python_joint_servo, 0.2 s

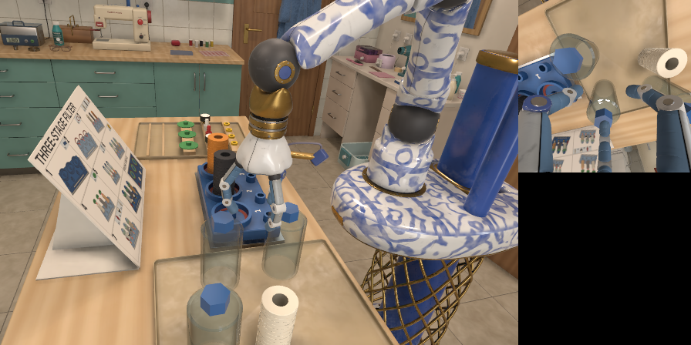R joints -51 26 -37 102 18 59 -34, 476 164 192, 0 -1 -100, 76 65 -1, 72, tips 0 -44 147, 38 22 146, -38 22 147. Torso joints 591. Base. Camera 644 649 552, -28 -83 -49, -96 27 9
arm.servo_j([-0.890, 0.451, -0.654, 1.775, 0.307, 1.026, -0.590])
arm.gripper.move(0.072)
arm.move_thumb(0.000, -0.044, 0.147)
arm.move_index(0.038, 0.022, 0.146)
arm.move_middle(-0.038, 0.022, 0.147)
torso.move(0.591)
base.move(0.000, 0.000, 0.000)

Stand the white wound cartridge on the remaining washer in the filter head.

arm.servo_j([-0.959, 0.519, -0.621, 1.690, 0.338, 1.040, -0.414])
arm.gripper.move(0.071)
